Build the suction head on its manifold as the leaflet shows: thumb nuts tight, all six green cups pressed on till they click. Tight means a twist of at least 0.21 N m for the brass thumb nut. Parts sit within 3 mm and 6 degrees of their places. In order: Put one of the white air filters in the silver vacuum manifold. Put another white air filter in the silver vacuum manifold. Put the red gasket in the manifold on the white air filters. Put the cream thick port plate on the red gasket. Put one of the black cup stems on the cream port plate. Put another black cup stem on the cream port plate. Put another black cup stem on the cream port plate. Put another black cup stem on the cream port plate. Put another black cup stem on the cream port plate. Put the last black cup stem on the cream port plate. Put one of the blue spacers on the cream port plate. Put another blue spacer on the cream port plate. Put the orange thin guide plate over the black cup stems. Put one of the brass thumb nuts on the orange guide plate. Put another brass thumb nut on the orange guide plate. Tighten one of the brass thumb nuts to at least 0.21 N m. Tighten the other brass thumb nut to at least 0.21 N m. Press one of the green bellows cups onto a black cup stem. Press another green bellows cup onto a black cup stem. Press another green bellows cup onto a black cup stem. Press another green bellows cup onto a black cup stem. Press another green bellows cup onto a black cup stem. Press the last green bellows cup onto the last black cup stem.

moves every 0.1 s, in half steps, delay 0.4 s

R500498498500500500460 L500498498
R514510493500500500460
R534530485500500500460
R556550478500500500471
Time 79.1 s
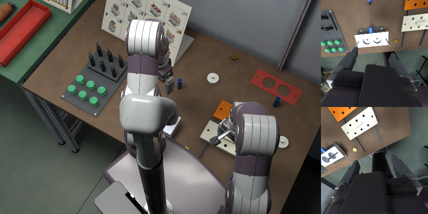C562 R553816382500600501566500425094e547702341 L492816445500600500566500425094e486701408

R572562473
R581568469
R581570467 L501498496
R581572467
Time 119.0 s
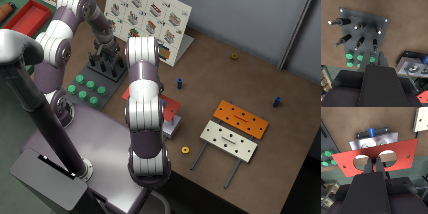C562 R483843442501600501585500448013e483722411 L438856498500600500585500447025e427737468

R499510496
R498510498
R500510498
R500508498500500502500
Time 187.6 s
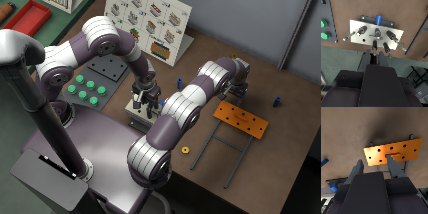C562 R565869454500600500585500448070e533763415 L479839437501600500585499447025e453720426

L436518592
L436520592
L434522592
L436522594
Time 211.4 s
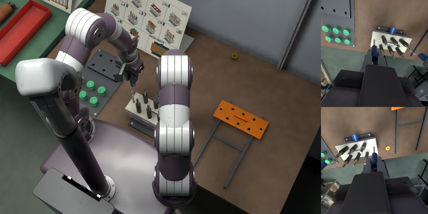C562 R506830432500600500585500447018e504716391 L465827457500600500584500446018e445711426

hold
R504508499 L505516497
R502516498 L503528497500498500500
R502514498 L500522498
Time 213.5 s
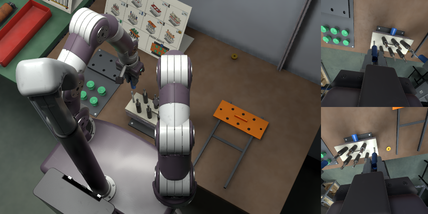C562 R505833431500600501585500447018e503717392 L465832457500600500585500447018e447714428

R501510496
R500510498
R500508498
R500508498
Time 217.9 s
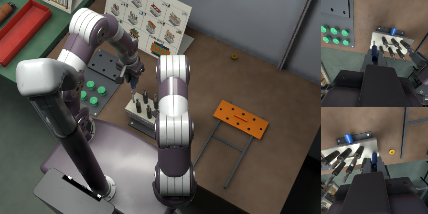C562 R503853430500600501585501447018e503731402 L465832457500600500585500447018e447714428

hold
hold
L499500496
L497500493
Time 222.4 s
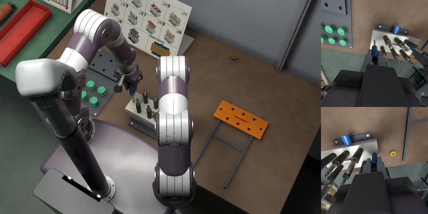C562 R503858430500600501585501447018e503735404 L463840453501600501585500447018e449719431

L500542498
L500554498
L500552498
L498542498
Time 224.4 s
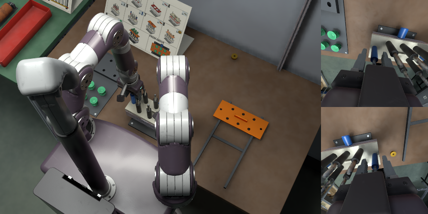C562 R503858430500600501585501447046e503735404 L463858454501600501585500447046e454733440

R515434497 L500412516
R540454503 L498426547
R566490509 L497446579498500502500
R585524515 L496462600
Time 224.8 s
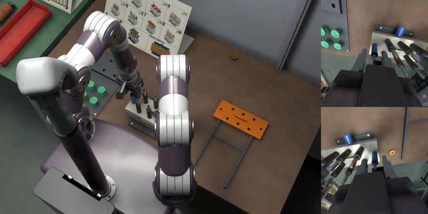C562 R503852430500600501585501447046e503730401 L463850454501600501585500447046e452726436

R595548513 L496470610
R598554512 L494470609
R598554510 L492470607
R596552509 L493468605
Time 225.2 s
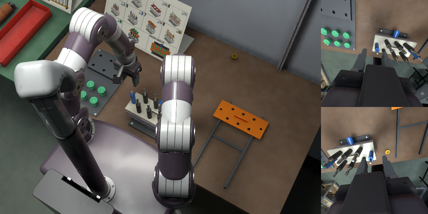C562 R511842431499600501585501447046e508724397 L462834462501600501585500447046e446717433

R596554509 L493470603
R598554512 L494472599
R598554512 L493478587
R598554512 L496482565
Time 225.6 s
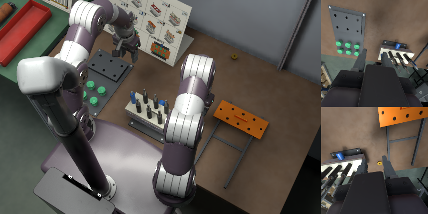C562 R534855434499600500585501447046e525737403 L461827489500600499585500447046e442722444

R596552511 L498488538
R592550510
R578544507
R558532505
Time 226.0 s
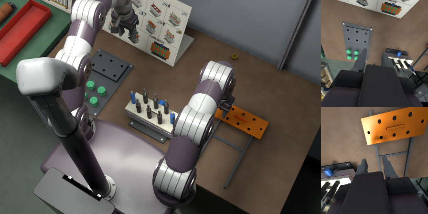C562 R555866437499600500585501447046e538752404 L460822509500600499585500447046e441730453

R536520502 L498498498
hold
R502502498
R500498500
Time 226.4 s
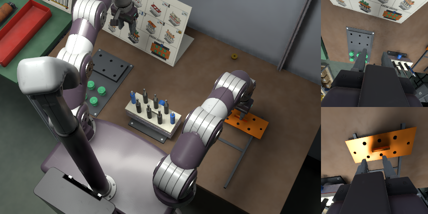C562 R573876439499600500585501447046e547766403 L460821512500600500585500447046e441730454

hold
hold
hold
R498498498500502500530
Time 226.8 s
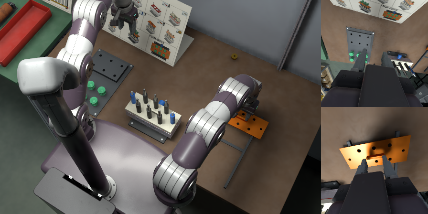C562 R576878440500600500585500447046e548768402 L460821512500600500585500447046e441730454

hold
R498498498500500500500
hold
hold
hold
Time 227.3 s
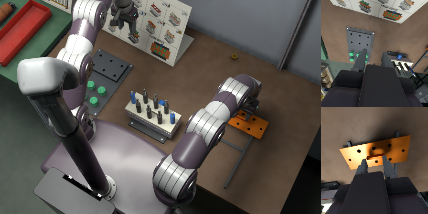C562 R576878440500600500585500447046e548768403 L460821512500600500585500447046e441730454

R502504498
R504516499
R505526497
R503528497
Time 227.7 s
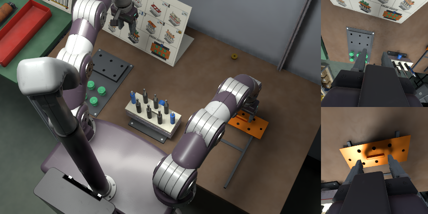C562 R576878440500600500585500447076e548768403 L460821512500600500585500447046e441730454

R500522498
R498516498
R498510498
hold
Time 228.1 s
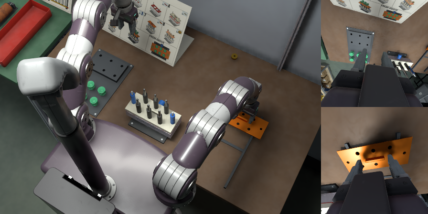C562 R577883440500600500585500447076e548772403 L460821512500600500585500447046e441730454

hold
hold
R498498498500500500460
R498498498500500500460
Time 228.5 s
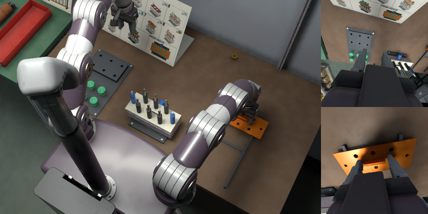C562 R577886440500600500585500447076e549776403 L460821512500600500585500447046e441730454

R498498498500500500460
R498498498500500500490
R500498498500500500490
R500498498500500500490
R500494498
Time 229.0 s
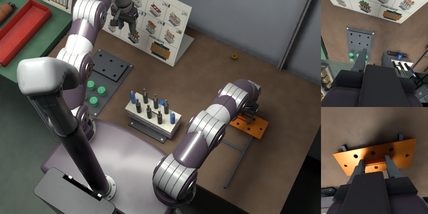C562 R577886440500600500585500447059e548776403 L460821512500600500585500447046e441730454

R498486498
R488464499
R466440498
R443422499
R422420499
R412422499
R410424498
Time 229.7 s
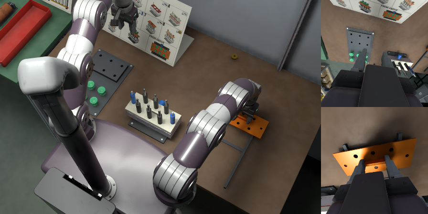C562 R576883440500600500585500447060e548773403 L460821512500600500585500447046e441730454

R410424500
R410424500
R410424500
R410424498
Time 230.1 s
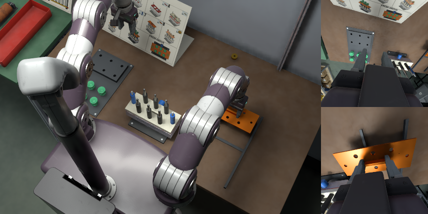C562 R559866440501600501585500447060e537749404 L460821512500600500585500447046e441730454

R410424498
R410424498
R406440499
R397464502
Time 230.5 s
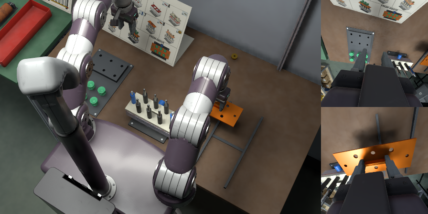C562 R543852441500600501585500447060e527737403 L460821512500600500585500447046e441731454

R389484502
R385492501
R387496499
R391496500
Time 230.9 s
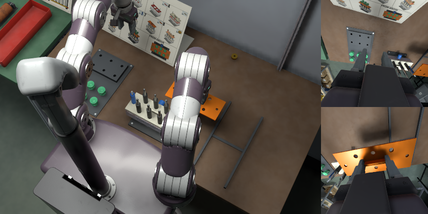C562 R523838441500600500585500447060e514725398 L460821512500600500585500447046e441731454

R406498499
R429504498502500502500
R455504498
hold
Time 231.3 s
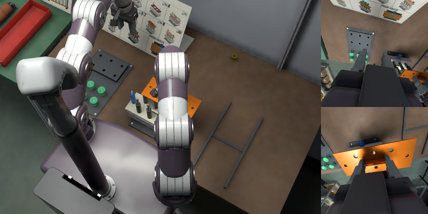C562 R500836442500600500585500447060e500724398 L460821512500600500585500447046e442731454

R497498497
hold
hold
hold
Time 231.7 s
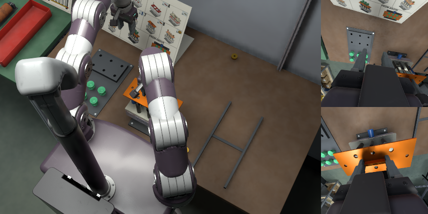C562 R484837442499600500585501447060e491725399 L459821512500600500585500447046e442731454

hold
hold
hold
R500498498
R498502498
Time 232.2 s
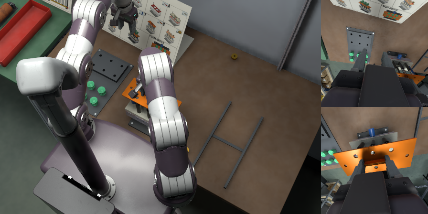C562 R483837442499600500585501447060e491725399 L460821512500600500585500447046e442731454

R498506498500500498500
R500508498
R500508498
R501508496
R501508496
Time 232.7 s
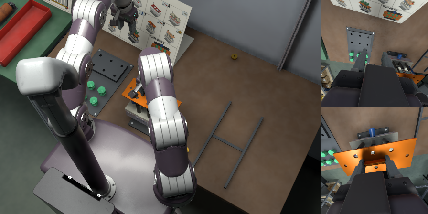C562 R483839442500600500585501447060e491726399 L460821512500600500585500447046e442731454

R501508496
R501508496
R500508498
R500508498
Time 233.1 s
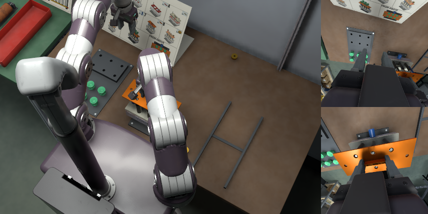C562 R483841442500600500585500447060e490728400 L460821512500600500585500447046e442731454

R500508498
R499508496
R499508496
R500508498
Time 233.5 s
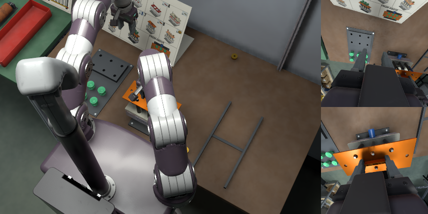C562 R483843442500600501585500447060e490729401 L460821512500600500585500447046e442731454

R500508498
R500508498
R501508496
R501508496
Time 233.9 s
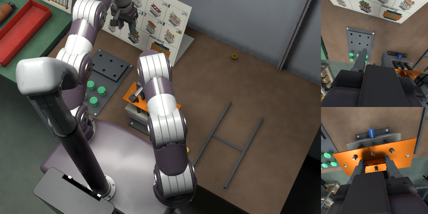C562 R483846442500600500585500447060e490731402 L460821512500600500585500447046e442731454

R500506498
R498506498
hold
R500498498
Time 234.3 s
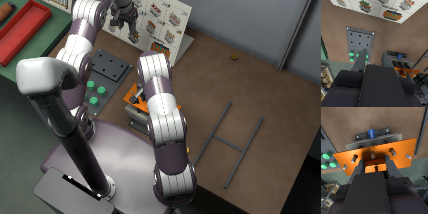C562 R483848442500600501585500447060e490733403 L460821512500600500585500447046e442731454

hold
hold
hold
hold
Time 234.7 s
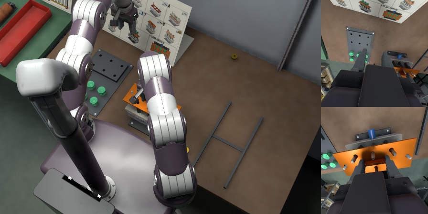C562 R483848442500600501585501447060e490733404 L460821512500600500585500447046e442731454

hold
R494498499
R492498500
R499498496502500500500
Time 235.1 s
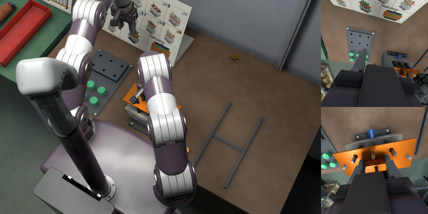C562 R483848442500600501585501447060e490733403 L460821512500600500585500447046e442731454

R506498491
R501500488
R494498492
R498496500
R505496507
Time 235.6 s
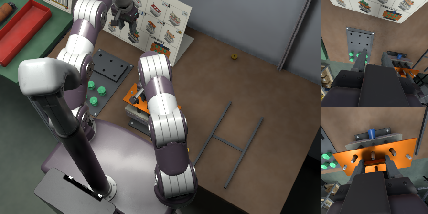C562 R483848442500600501585501447060e490733403 L460821512500600500585500447046e442731454

R503496505
R498496498
R499500496
R498504498
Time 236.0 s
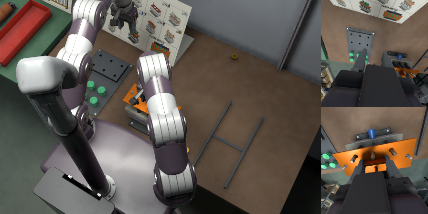C562 R483849442500600501585501447060e490733403 L460821512500600500585500447046e442731454

hold
hold
R498500498500500500514
R498500498500500500510
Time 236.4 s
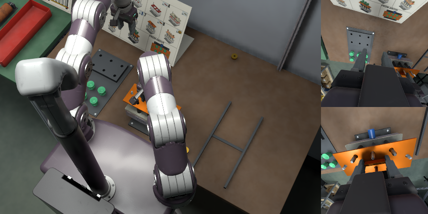C562 R483849442500600501585501447060e490733403 L460821512500600500585500447046e442731454

hold
hold
hold
hold
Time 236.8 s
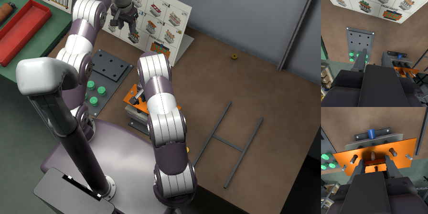C562 R483850442500600501585501447073e490734404 L460821512500600500585500447046e442731454

R501496496
R501486496
R501472496
R500456498
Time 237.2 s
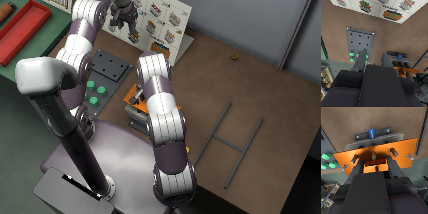C562 R483850442500600501585500447070e490734404 L460821512500600500585500447046e442731454

R504446493
R520444476
R539452455
R558474433
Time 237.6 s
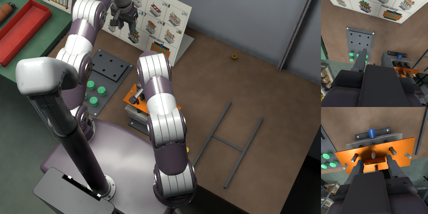C562 R483847442500600501585501447070e490732403 L460821512500600500585500447046e442731454

R571496420
R577512415
R574524416498500500500
R569540421
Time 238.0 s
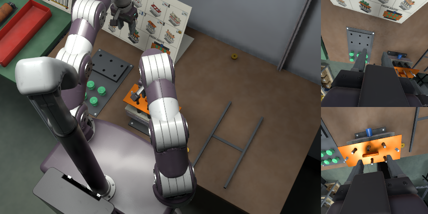C562 R487836438500600501585501447070e493722396 L460821512500600500585500447046e442731454

R561558428
R547580445
R531596462
R520606476
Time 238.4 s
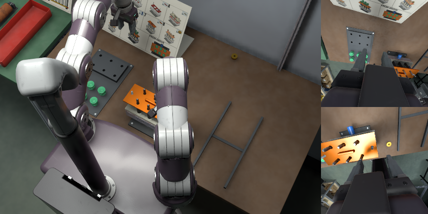C562 R502838421499600501585501447070e502718390 L460821512500600500585500447046e442731454

R512610482
R509606486
R507598487
R507578489
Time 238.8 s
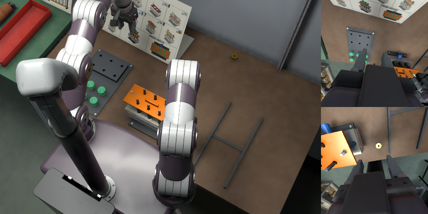C562 R513857409500600500585500447070e511733398 L460821512500600500585500447046e442731454

R504556491
R503528495
hold
hold
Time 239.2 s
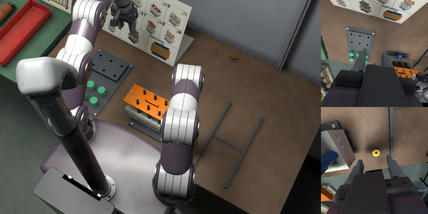C562 R515879407500600500585500447070e514753405 L460821512500600500585500447046e441731454

R498500498
hold
hold
hold
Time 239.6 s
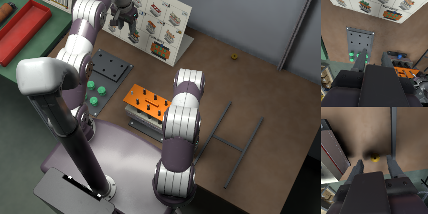C562 R515884407500600500585500447070e515757406 L460821512500600500585500447046e441731454

R503510497500500500476
R503522497
R503524497
R502520498
R500514498
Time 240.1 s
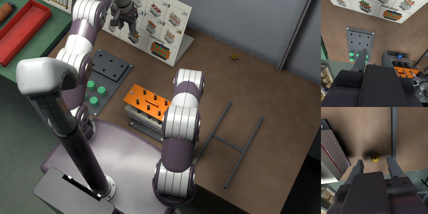C562 R515884407500600501585500447070e515757406 L460821512500600500585500447046e441731454

R500510498
R500504498500500500500
hold
hold
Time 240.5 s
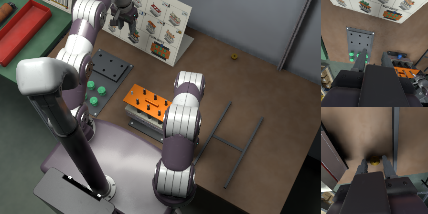C562 R516889407500600500585500447046e515762407 L460821512500600500585500447046e441731454

R500500498500500500460 L517518489
R500500498500500500460 L535542481
R500498498500498500469 L549564472
R500496498 L558574468
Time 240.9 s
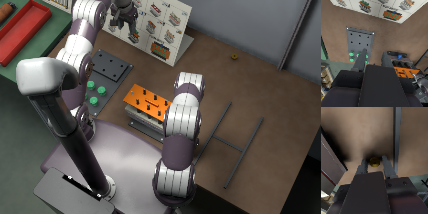C562 R516891407500600500585500447046e515763407 L460821512500600500585500447046e441731454

R500482498 L563578467
R500462498 L563580467
R506432510 L563580467
R514410522 L563580467
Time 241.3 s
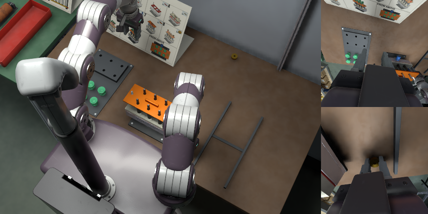C562 R516891407500600500585500447027e515763407 L468831508500600500585500447046e448737455

R521400533 L563580467
R524398538 L563580465
R525400543 L563580467
R525400543 L563580467
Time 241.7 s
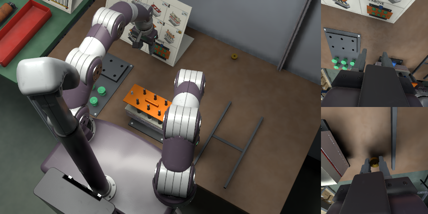C562 R516883408500600500585500448027e515755406 L479847503499600500585500447046e455745455

R524402540 L560576470
R522408538 L554570471
R518428531 L542554477
R512450521500502500500 L528538484
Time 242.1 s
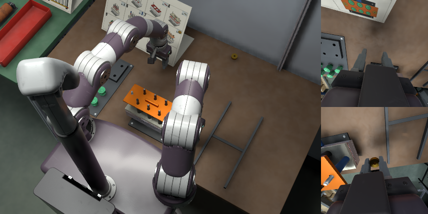C562 R521862416500600500585500448027e517736400 L493864496499600500585500447046e464760454

R506472510 L516518491
hold
L500498500
hold
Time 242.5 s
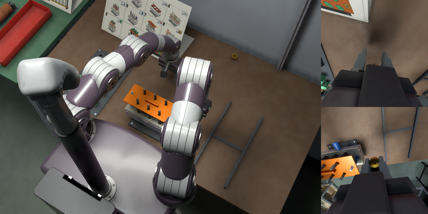C562 R526842424500600500585500448027e517722392 L505880490499600500585500447046e472778450

hold
hold
R498498500
hold
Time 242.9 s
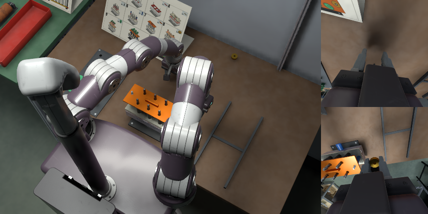C562 R527840425500600500585500447027e517721392 L506882490500600500585500447046e472779450

hold
R498500498
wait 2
B502499500
B509494500
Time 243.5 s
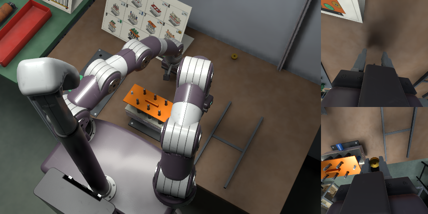C562 R527840425500600500585500447027e517721392 L506882490500600500585500447046e472779450

B518488500
R506500501 B527482500
B536477500
B544472500
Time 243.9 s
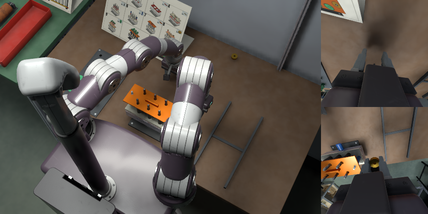C562 R527840425500600500585500447027e518722393 L507882490500600500585500447046e474779451

B549468500
B553465501
B556464501
B557463500
